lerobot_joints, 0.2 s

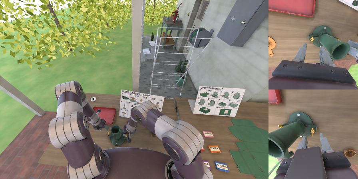R joints -42 34 61 70 58 11 -26, 313 91 112, -1 21 -98, 21 -96 -20, 46. L joints 28 31 44 102 49 14 99, 319 284 163, -1 -21 -98, -7 -97 21, 46. Torso joints 822. Base. Camera 23 11 959, 69 6 -72, 9 -100 0
{"right_j1.pos": -42.4, "right_j2.pos": 34.5, "right_j3.pos": 61.2, "right_j4.pos": 70.5, "right_j5.pos": 57.6, "right_j6.pos": 10.8, "right_j7.pos": -26.1, "right_grip.pos": 49, "left_j1.pos": 28.5, "left_j2.pos": 30.8, "left_j3.pos": 43.6, "left_j4.pos": 102.3, "left_j5.pos": 48.7, "left_j6.pos": 14.1, "left_j7.pos": 99.0, "left_grip.pos": 48, "t1.pos": 821.8, "forward.pos": 0.0, "left.pos": 0.0, "turn_left.pos": 0.0}

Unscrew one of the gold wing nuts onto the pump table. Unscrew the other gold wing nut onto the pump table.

{"right_j1.pos": -43.0, "right_j2.pos": 35.8, "right_j3.pos": 65.1, "right_j4.pos": 64.5, "right_j5.pos": 60.4, "right_j6.pos": 10.9, "right_j7.pos": -28.3, "right_grip.pos": 49, "left_j1.pos": 29.8, "left_j2.pos": 37.4, "left_j3.pos": 48.8, "left_j4.pos": 93.5, "left_j5.pos": 58.4, "left_j6.pos": 12.7, "left_j7.pos": 101.1, "left_grip.pos": 48, "t1.pos": 822.0, "forward.pos": 0.1, "left.pos": 0.0, "turn_left.pos": 0.0}
